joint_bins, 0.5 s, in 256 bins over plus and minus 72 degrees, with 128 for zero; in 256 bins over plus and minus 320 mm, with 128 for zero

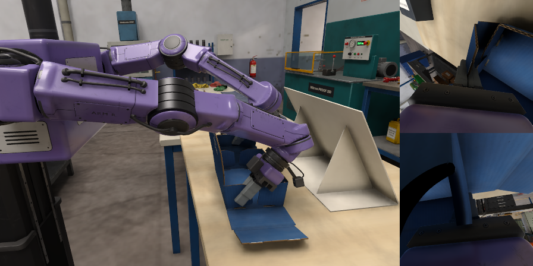R joints 83 -6 42 25 15 -132 -112, 507 -96 33, -66 -3 -75, 6 -100 0, 6. L joints 103 -2 43 54 -20 -122 -90, 547 148 110, -27 55 -79, 0 -82 -57, 6. Torso joints 829. Base. Camera 372 -675 413, 6 95 -31, 100 -7 -4

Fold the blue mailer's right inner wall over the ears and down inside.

128 128 128 128 128 128 128 11 124 119 124 117 135 119 133 11 128 128 128 128
